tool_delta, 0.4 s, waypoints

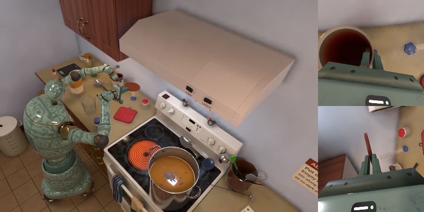R -180 1015 1222, 58 26 77, -16 97 -20, 9. L -301 1278 1670, 50 83 25, 42 2 -91, 10. Base. Camera 1375, 5 69 72, 100 -7 0

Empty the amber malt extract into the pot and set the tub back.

R500500498500500500491 L508500470503499503490 B500500500
